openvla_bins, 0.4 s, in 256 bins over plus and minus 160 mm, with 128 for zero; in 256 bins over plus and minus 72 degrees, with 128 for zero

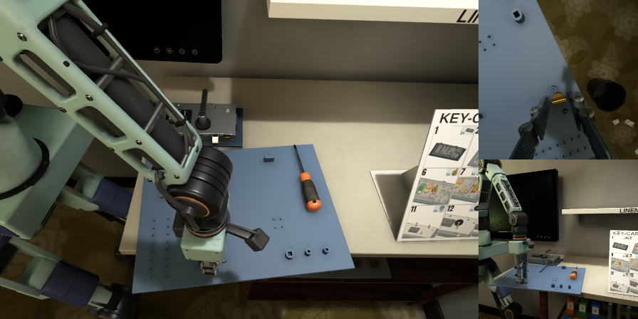R -52 191 558, -2 59 81, -9 81 -59, 37. Base. Camera 613, 3 -59 -81

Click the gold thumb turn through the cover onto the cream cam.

127 131 133 128 128 128 68 128 128 128
